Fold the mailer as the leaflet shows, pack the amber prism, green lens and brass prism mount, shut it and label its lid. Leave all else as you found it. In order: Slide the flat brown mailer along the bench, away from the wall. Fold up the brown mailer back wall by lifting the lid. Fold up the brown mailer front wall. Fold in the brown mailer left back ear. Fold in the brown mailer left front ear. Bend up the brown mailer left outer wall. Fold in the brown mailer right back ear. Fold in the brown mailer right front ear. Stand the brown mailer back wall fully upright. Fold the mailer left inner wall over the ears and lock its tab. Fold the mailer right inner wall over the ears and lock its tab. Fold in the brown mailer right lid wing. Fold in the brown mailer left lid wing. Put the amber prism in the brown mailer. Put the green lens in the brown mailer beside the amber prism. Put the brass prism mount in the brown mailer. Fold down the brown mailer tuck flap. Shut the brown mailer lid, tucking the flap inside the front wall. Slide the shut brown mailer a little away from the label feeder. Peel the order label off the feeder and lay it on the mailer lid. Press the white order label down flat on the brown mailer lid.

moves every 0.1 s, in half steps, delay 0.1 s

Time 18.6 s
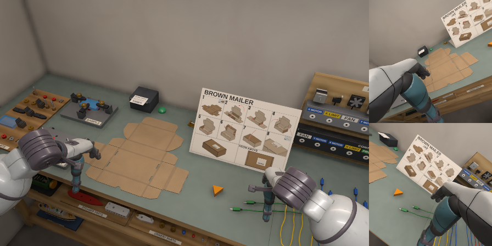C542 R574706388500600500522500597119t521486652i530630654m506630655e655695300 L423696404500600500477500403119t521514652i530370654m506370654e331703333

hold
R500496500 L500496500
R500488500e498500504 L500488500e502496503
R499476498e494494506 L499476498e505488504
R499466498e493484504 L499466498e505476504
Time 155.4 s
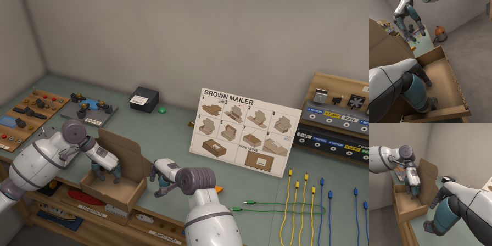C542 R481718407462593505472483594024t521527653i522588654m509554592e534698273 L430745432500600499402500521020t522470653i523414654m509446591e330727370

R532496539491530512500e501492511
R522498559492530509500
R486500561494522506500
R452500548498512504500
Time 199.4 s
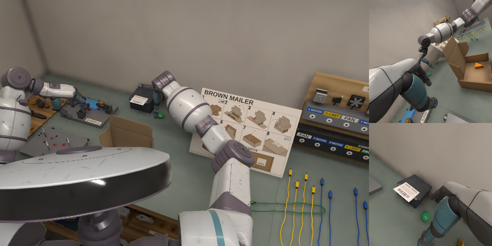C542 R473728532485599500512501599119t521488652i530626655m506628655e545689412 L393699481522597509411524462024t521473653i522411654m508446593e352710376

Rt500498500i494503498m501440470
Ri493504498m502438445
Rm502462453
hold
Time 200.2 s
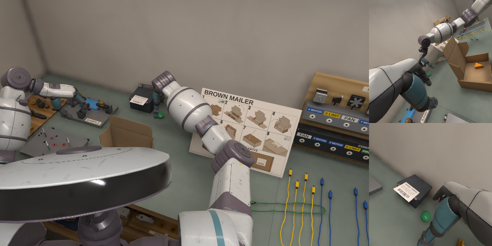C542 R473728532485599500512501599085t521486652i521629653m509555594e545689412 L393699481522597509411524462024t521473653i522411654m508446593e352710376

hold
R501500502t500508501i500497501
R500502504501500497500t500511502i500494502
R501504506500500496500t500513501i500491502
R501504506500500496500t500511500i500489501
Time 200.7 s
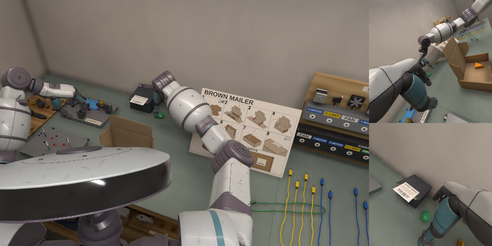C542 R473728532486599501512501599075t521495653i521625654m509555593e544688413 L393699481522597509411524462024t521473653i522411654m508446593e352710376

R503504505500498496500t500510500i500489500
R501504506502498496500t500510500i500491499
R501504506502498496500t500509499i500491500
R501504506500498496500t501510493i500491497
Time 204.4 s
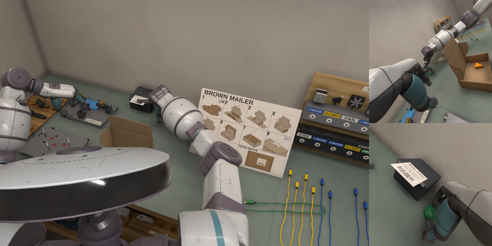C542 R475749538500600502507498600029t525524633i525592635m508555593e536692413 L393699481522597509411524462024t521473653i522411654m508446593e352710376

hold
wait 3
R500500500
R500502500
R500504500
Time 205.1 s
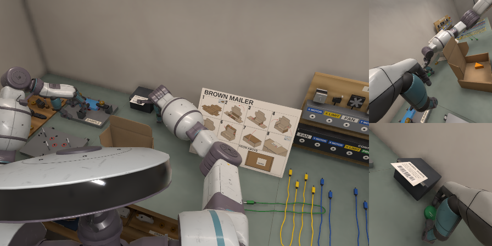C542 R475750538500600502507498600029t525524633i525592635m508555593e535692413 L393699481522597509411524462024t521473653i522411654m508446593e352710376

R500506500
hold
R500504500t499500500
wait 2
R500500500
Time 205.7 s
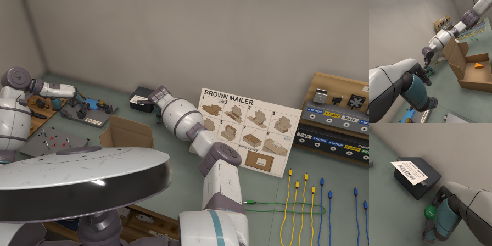C542 R475750538500600503507497600029t524524633i525592635m508555593e535692413 L393699481522597509411524462024t521473653i522411654m508446593e352710376

R498498501t500501500i500499500
R498496501t500505500i500495500
Rt500504500
Rt500504500i501495500
Rt500499500i500499500
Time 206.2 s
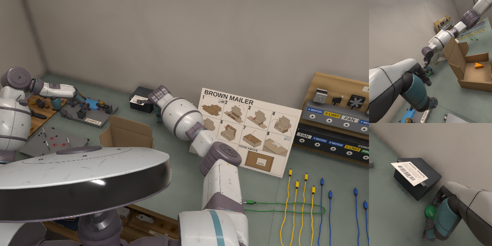C542 R475750538500600502507498600024t524528633i525588635m508555593e535692413 L393699481522597509411524462024t521473653i522411654m508446593e352710376

Rt500502499i500497499m500500498
Rt501506498i501494497m500499496
Rt501509498i501491497
R500498500m500500496
R500488500t500509498i501491498m500500496
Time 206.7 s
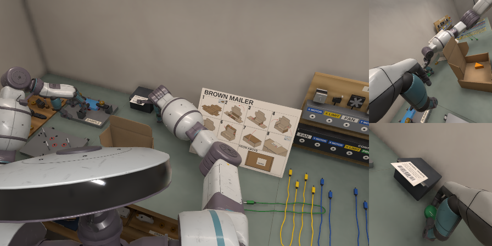C542 R475750538500600502507498600021t524528633i525586634m509554589e535692413 L393699481522597509411524462024t521473653i522411654m508446593e352710376

R500474500t500510498m500500496
R500454500i501491497m500500496
R502442499t501510497i502490497m500500496
R500434500
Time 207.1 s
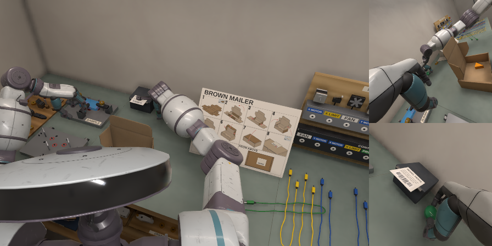C542 R475741538500600503507497600021t524529633i525586635m509554583e537689414 L393699481523597509411524462024t521473653i522411654m508446593e352710376

R500438500m500500496
R500458500
R500484500
Rm500502498
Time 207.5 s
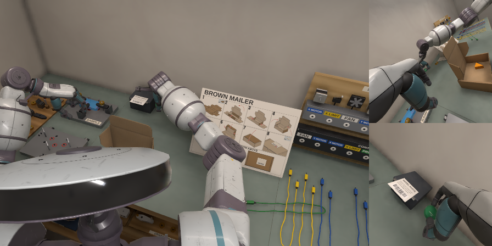C542 R475732538500600502507498600021t525529633i526586635m509554580e538686415 L393699481523597509411524462024t521473653i522411654m508446593e352710376

hold
R502494496e508492502
R506462474500496500500e537488497
R511424450500492500500
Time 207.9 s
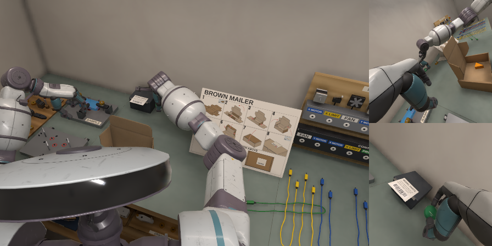C542 R475730536500600502506498600022t525529633i526586635m509556578e541685415 L393699481523597509411524462024t521473653i522411654m508446593e352710376

R513404435498490501500
R514402432497490499500
R513402435497490499500
R510404437497490499500e553470493
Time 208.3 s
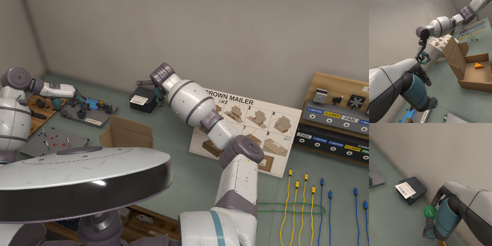C542 R478709522501600503499497600022t525529633i526586635m509556578e555682412 L393699481523597509411524462024t521473653i522411654m508446593e352710376

R512404436496490500500e550466494
R513402435496490500500e544466493
R513402435498490501500e540466493
R512402433498490501500
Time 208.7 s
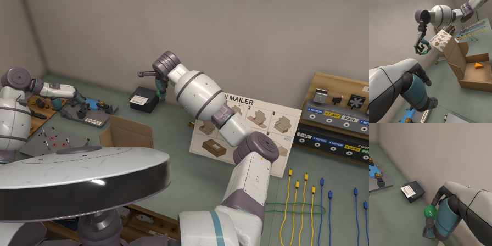C542 R481689509500600503492497600022t525529633i526586635m509556578e565675411 L393699481523597509411524462024t521473653i522411654m508446593e352710376

R509414428497488499500
R507424424497488499500
R504442415496490500500
R504460406496490500500e537490484
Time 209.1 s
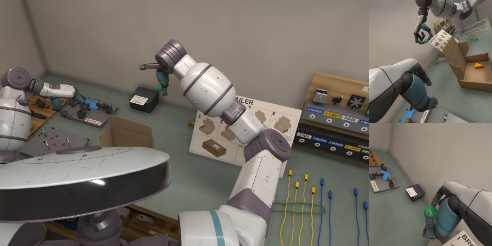C542 R482673493500600503485497599022t525529633i526586635m509556578e572671408 L393699481523597509411524462024t521473653i522411654m508446593e352710376

R499478394497490499500e539498480
R495488387497490499500e538504478
R493498384496490500500e534510478
R490500386496490500500e528510480
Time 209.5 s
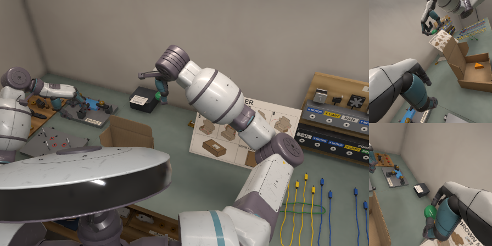C542 R482670470500600502477498597022t525529633i526586635m509556578e580672404 L393699481523597509411524462024t521473653i522411654m508446593e352710376

R484500387497490499500e519510485
R477500387497490499500e508506493
R466500388497490499500e507486500
R459502392496490500500e504470507
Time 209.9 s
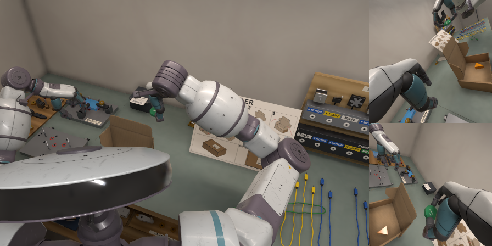C542 R477671446500600502471498596022t525529633i526586635m509556578e584672401 L393699481523597509411524462024t521473653i522411654m508446593e352710376

R452504401496490500500e500458512
R449516411497490499500e490464515
R445530432497490499500e476490518
R441550453496488500500e464520518
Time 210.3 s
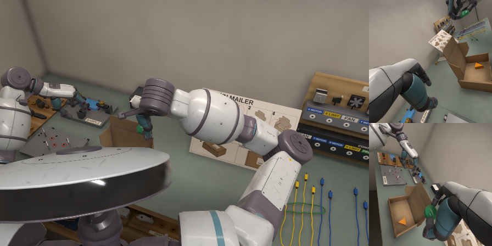C542 R467674427501600502464499593022t525529633i526586635m509556578e582666404 L393699481522597509411524462024t521473653i522411654m508446593e352710376

R439570477497490502500
R435582496498490501500
R434592506500490500500
R433594508500490500500
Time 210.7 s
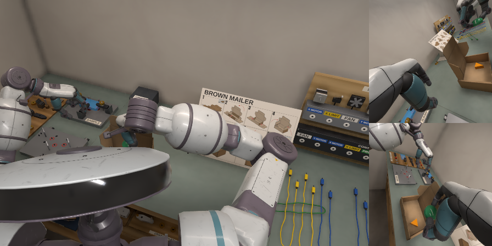C542 R453690425501600500457500590022t525529633i526587635m509556578e572676407 L393699481522597509411524462024t521473653i522411654m508446593e352710376

R434596510500490500500e463552500
R435594512501490502500e462548499
R435596512501490502500e461550497
R439590510501490502500e463550496
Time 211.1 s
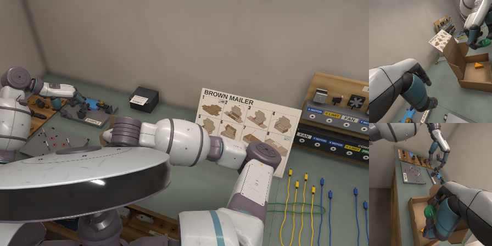C542 R439711427501600500451501587022t525529633i526587635m509556578e563687407 L393699481522597509411524462024t521473653i522411654m508446593e352710376

R460556507501494502500e477530497
hold
R501500502
hold
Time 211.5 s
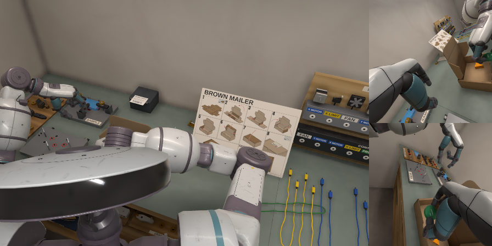C542 R434718428501600500449501586022t525529633i526587635m509556578e560691407 L393699481522597509411524462024t521473653i522411654m508446593e352710376

R500500500
hold
hold
R498500501
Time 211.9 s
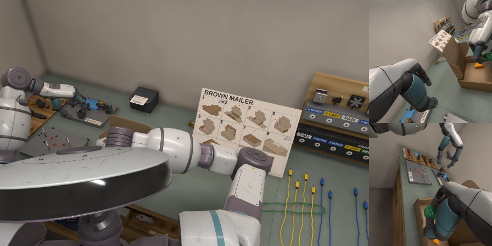C542 R434718428500600500449500586022t525529633i526587635m509556578e560691407 L393699481522597509411524462024t521473653i522411654m508446593e352710376

hold
hold
hold
R510510526
R519522554
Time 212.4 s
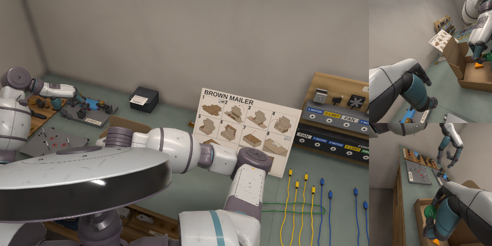C542 R435718430500600500448500586022t525529633i526587635m509556578e561691406 L393699481523597509411524462024t521473653i522411654m508446593e352710376

R525530564
R523536556
R514548536
R505562518e512520484
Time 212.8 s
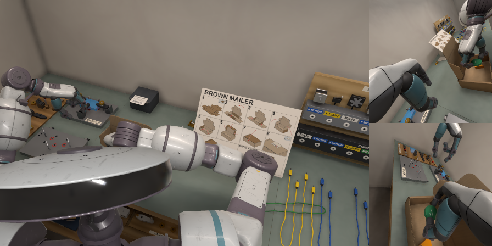C542 R439726441500600499448501586022t525529633i526587635m509556578e565693404 L393699481522597509411524462024t521473653i522411654m508446593e352710376

R503570505
R503572501
R501570497
R500560500
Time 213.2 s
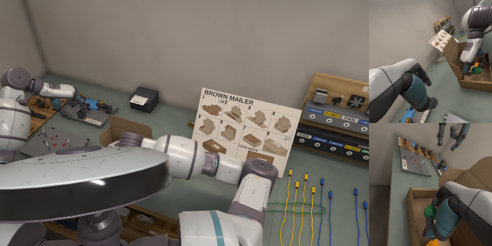C542 R439741442500600500448501586022t525529633i526587635m509556578e566699400 L393699481522597509411524462024t521473653i522411654m508446593e352710376

R500544500
R499530498t501508498i501492498e501508495
R500514500t500503499i500497499
Rt500499500i500501500
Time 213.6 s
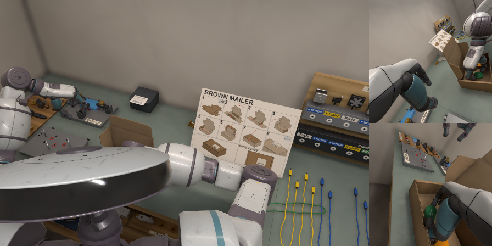C542 R439748442500600500449500586022t525529633i526587636m509556578e566702398 L393699481522597509411524462024t521473653i522411654m508446593e352710376

R500500500
Rt500499500
Rt500498500i500501500
Rt500496500i500503500
Ri500504500m500499502
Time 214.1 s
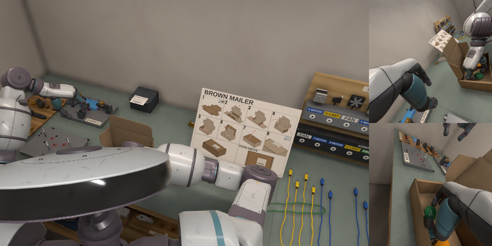C542 R439748442500600500449500586025t525527633i526588635m509556578e566702398 L393699481522597509411524462024t521473653i522411654m508446593e352710376

Ri499503500m500499507
hold
Rm500500507
Rm500500507
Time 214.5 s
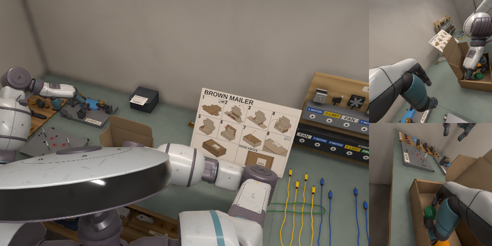C542 R439748442500600500449500586029t525524633i525592635m509555585e566702398 L393699481522597509411524462024t521473653i522411654m508446593e352710376

Rm500500506
Rm500499505
hold
hold
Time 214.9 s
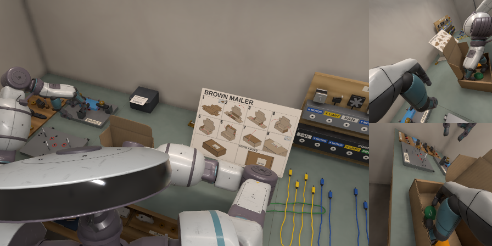C542 R439748442500600500449500586028t525524633i525592635m509554592e566702398 L393699481522597509411524462024t521473653i522411654m508446593e352710376

hold
hold
R502500499
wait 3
R501482502
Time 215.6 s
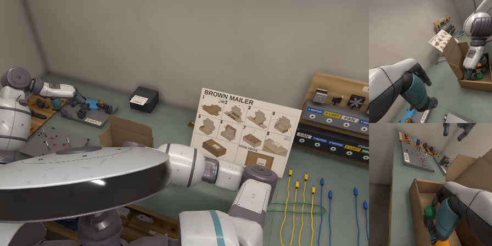C542 R440748442500600500449500586028t525524633i525592635m509554593e567702398 L393699481522597509411524462024t521473653i522411654m508446593e352710376

R501460502500498500500
R499438503
R500428500e499466522
R499420498e497460523
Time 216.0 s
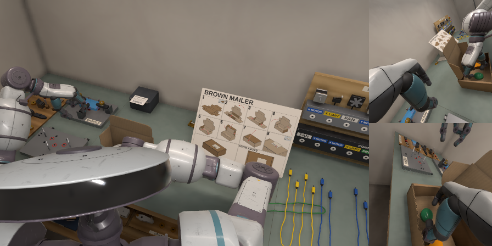C542 R440739442500600500448500585028t525524633i525592635m509554593e567697401 L393699481522597509411524462024t521473653i522411654m508446593e352710376

R498418497e494462522
R491430480e489470520
R484446456
R478458437
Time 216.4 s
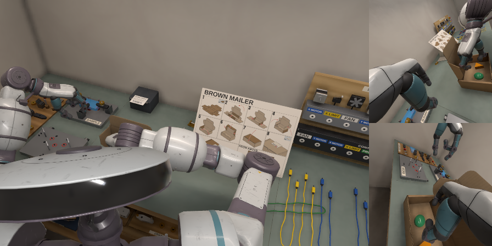C542 R439724439500600500448500585028t525524633i525592635m509554593e565691405 L393699481522597509411524462024t521473653i522411654m508446593e352710376

R475466432
R482482453
hold
hold
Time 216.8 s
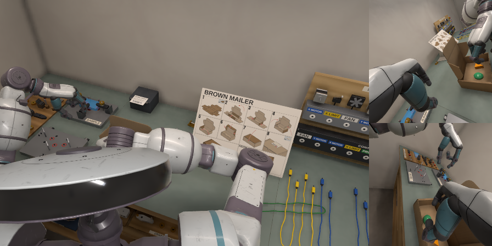C542 R434717428500600501448500585028t525524633i525592635m509554593e561691406 L393699481523597509411524462024t521473653i522411654m508446593e352710376

R501502502
hold
Rt500498504i500504506m500500505
Rt500488515i500516516m499504525
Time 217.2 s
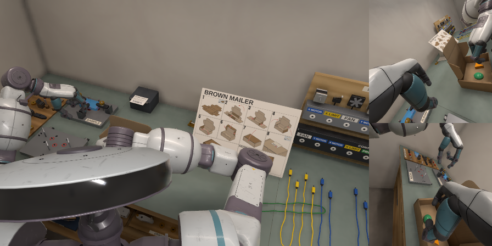C542 R435718428500600500448500585028t525524633i525592636m509554593e561691406 L393699481522597509411524462024t521473653i522411654m508446593e352710376

Rt502475519i502529518m497529550
Rt498470514i504528511m497567554
Rt498474504i506520502m499563534
Rt496486499m500542510
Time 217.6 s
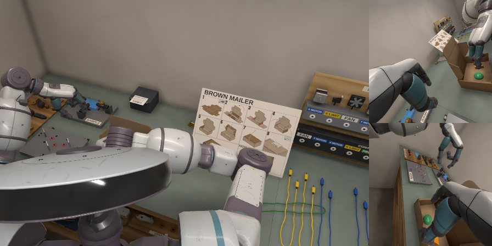C542 R435718428500600500448500585095t524496654i527625655m505598652e561691406 L393699481522597509411524462024t521473653i522411654m508446593e352710376

Rt498494498i502503499m500521500
Rm500511500
hold
hold
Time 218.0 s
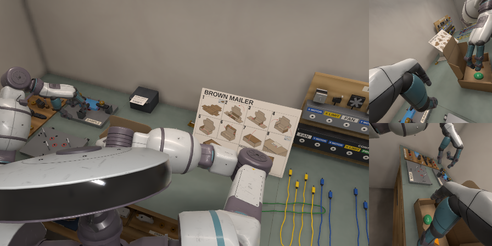C542 R435718428500600500448500585119t522487652i530626655m506630655e561691406 L393699481522597509411524462024t521473653i522411654m508446593e352710376

hold
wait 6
R533466493500508500500t500506502i500501500m500499500e522478501
R563432485501514497500t500511502i500497500m500496500e539458500
R580414482502516496500t500514502i500494500m500492500e546450499
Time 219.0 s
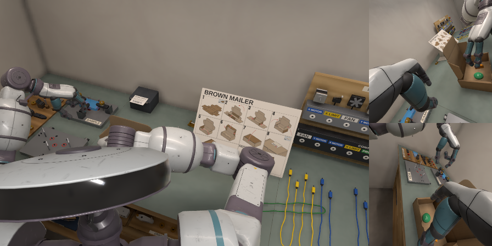C542 R441711427501600500452500588115t522492653i530626655m506629655e565687406 L393699481523597509411524462024t521473653i522411654m508446593e352710376

R580416482500516496500t500513501i500491500m500490500e543450498
R578418483500516496500t500511500i500491500m500489500e541450499
R576414484500516496500t500510500i500490500m500489500e540440498
R578416483500518493500t500510500i500490500m500489500e555404499
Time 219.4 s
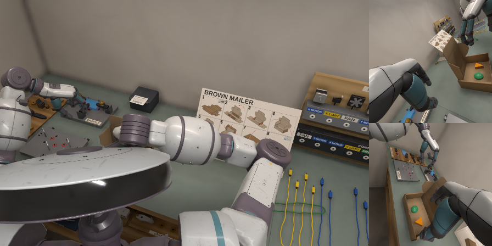C542 R457694423503600501462500593087t522507654i530613655m506616655e575677406 L393699481523597509411524462024t521473653i522411654m508446593e352710376

R579416485500518493500t500510500i500490500m500489500e566370494
R577420490500516496500t500509500i500490500m500489500e568368482
R576426500500516496500t500508500i500489500m500489500e563392473
R570438522500518496500t500508500i500489500m500489500e549428472
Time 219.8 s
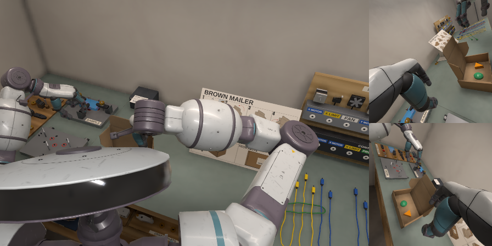C542 R473677421506600502474500597062t522518654i530600655m506602655e588652402 L393699481523597509411524462024t521473653i522411654m508446593e352710376

R564456544500518496500i500495500m500494500e533460474
R556474569499516494500t500501500i500495500m500495500e528482480
R551488589501516495500t500498500i500499500m500499500e519492485
R542496601501516495500t500504499i500494499m500497499e506496494
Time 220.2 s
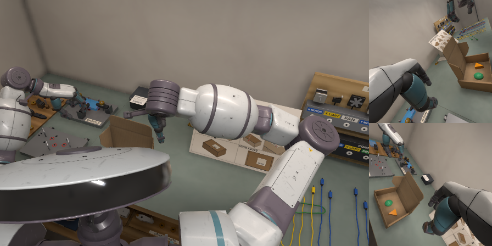C542 R486671434510600500486501599051t522522654i530593655m506594655e595647397 L393699481522597509411524462024t521473653i522411654m508446593e352710376

R533500606501516495500t500501500i500498500m500498500e496500505
R518500607502516496500t500504499i500497499e479498516
R505504610502516496500t500509498i500495499m500497499e467498526
R490500612504516495500t499500500i500501500m500499500e449494536
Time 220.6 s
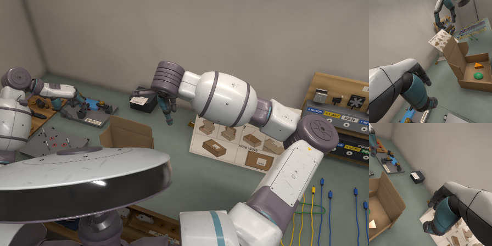C542 R491671456512599499498501600043t522527653i530589654m506592654e591646400 L393699481522597509411524462024t521473653i522411654m508446593e352710376

R480500613504516495500e437494543
R475500613504518495500t500495501e431492544
R476504611504516495500e430492542
R482512605504516495500e438496536
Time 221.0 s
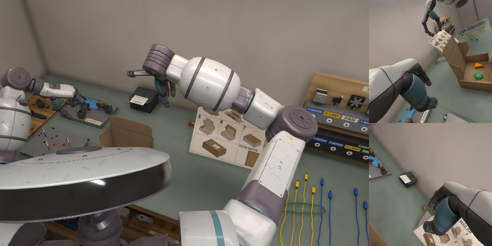C542 R487671480515599498511501599046t521525653i530591654m506592655e578645409 L393699481522597509411524462024t521473653i522411654m508446593e352710376

R490524596504516495500e443502530
R504540583504516495500e458512519
R519558570504516495500e474520510
R535578556504516495500e490532503
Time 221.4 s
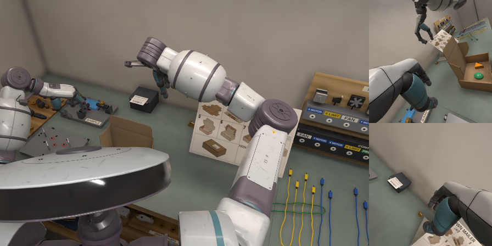C542 R488678498518598496523500597047t521524653i530591654m506592655e568646414 L393699481522597509411524462024t521473653i522411654m508446593e352710376

R544590549504516495500e501540497
R548596544505516497500e504542495
R550596543504516495500e501540495
R549598541504516495500e496542498
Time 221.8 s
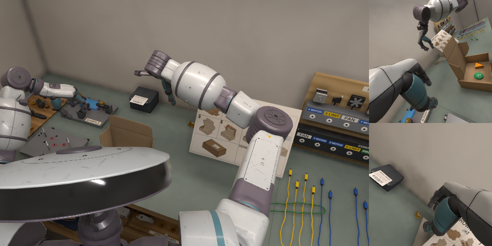C542 R498697508520598495534497594047t521524653i530591654m506592655e568654413 L393699481522597509411524462024t521473653i522411654m508446593e352710376

R547598542504516495500e493542500
R547600542502516496500e487552498
R547598542502516496500e481554499
R549596541502516496500e477548500
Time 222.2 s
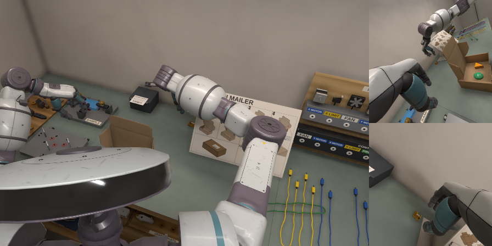C542 R508717517522597494545496589047t521524653i530591654m506591655e565664413 L393699481522597509411524462024t521473653i522411654m508446593e352710376

R545592539504514495500e478540501
R528558525502508496500
hold
hold
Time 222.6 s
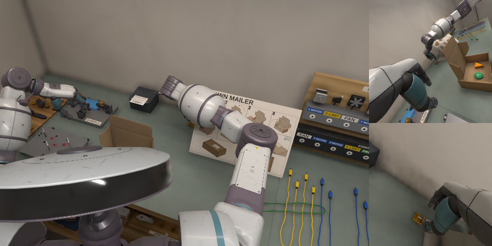C542 R515730522524597492551494586047t521524653i530591654m506591655e561669414 L393699481522597509411524462024t521473653i522411654m508446593e352710376

hold
R501504497502500499500
hold
R501516502
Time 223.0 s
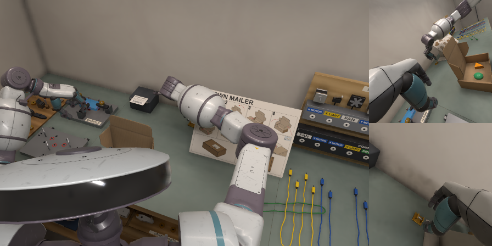C542 R515730522524597493551493586047t521524653i530591654m506591655e562669413 L393699481522597509411524462024t521473653i522411654m508446593e352710376

R500540504
R499556503
R499554503
R501544502502502499500
